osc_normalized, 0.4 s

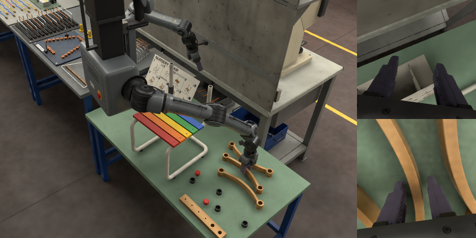R 550 -471 27, 0 0 -100, 100 4 0, 34. L 639 155 324, 33 -16 -93, -41 -91 1, 55. Base. Camera -540 -1407 1593, 42 63 -66, 85 -53 3

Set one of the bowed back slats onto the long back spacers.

[0.000, -0.001, -0.027, 0.000, 0.000, 0.000, 0.27, 0.000, 0.000, 0.000, 0.000, 0.000, 0.000, -0.16, 0.000, 0.000, 0.000]
